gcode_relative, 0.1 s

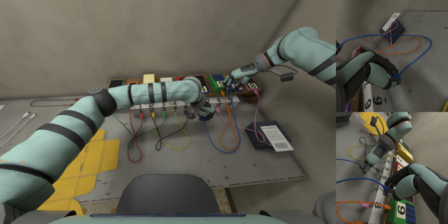R 477 -266 208, 0 0 -100, 21 98 0, 8, tips 12 28 104, 21 47 106, 5 49 105. L 410 -172 89, 0 1 -100, -9 100 1, 11, tips 12 -26 105, 19 -50 105, 5 -50 105. Base. Head 0 48. Camera 124 -3 535, 59 0 -81, 0 -100 0

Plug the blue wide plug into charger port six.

T1 G91 G1 X0.0 Y0.0 Z0.0 A0.0 B0.0 C0.0 S0.0
T2 G91 G1 X0.0 Y0.0 Z0.0 A0.0 B0.0 C0.0 S0.2
